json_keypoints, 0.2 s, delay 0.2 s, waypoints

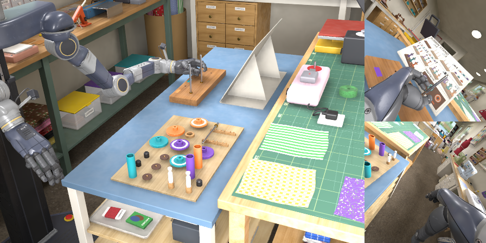R 457 -257 173, 0 0 -100, 100 0 0, 96, tips 15 -12 123, 21 106 124, 4 106 125, -13 107 122, -28 104 102. L 386 711 93, 92 -40 -4, -40 -92 -4, 20, tips 15 -30 125, 24 -64 125, 6 -65 125, -10 -41 61, -22 -40 55. Base. Camera 1282 -827 808, -48 73 -48, 85 53 -5
{"right": {"points": [457.3, -257.1, 292.9, 399.1, -257.1, 173.0, 515.1, -257.1, 172.8], "thumb": [15.0, -11.9, 123.1], "index": [21.1, 105.6, 124.2], "middle": [4.0, 106.2, 125.3], "ring": [-12.5, 106.7, 121.6], "little": [-28.2, 104.4, 102.2]}, "left": {"points": [276.0, 758.4, 97.9, 378.0, 692.4, 92.4, 393.9, 728.8, 93.9], "thumb": [15.1, -29.8, 124.5], "index": [24.0, -64.4, 125.2], "middle": [6.5, -64.7, 125.1], "ring": [-9.9, -40.6, 60.6], "little": [-22.1, -40.4, 54.8]}, "base": [0.0, 0.0, 0.000]}

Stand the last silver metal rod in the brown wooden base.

{"right": {"points": [456.7, -257.4, 292.9, 398.6, -257.3, 173.0, 514.6, -257.3, 172.9]}, "left": {"points": [270.0, 760.6, 100.8, 371.9, 694.2, 95.3, 388.1, 731.5, 96.9], "thumb": [15.1, -29.5, 124.6], "index": [24.0, -65.3, 125.2], "middle": [6.4, -64.9, 125.1], "ring": [-9.9, -40.1, 65.0], "little": [-21.1, -39.4, 58.8]}, "base": [0.3, -0.6, -0.001]}
